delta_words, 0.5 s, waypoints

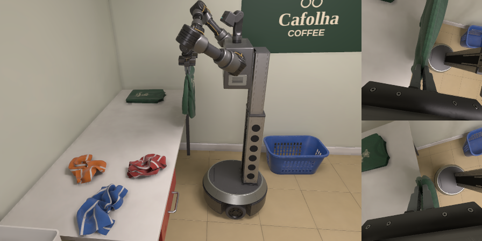R 52 500 1884, 1 94 34, 99 4 -13, 7. L 25 500 1674, 1 94 34, 99 4 -13, 7. Base. Camera 1723, -2 46 89, 100 4 0

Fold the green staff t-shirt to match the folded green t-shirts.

R down 60 ccw 1 close 1 L right 10 down 60 tipaway 0 B500500500
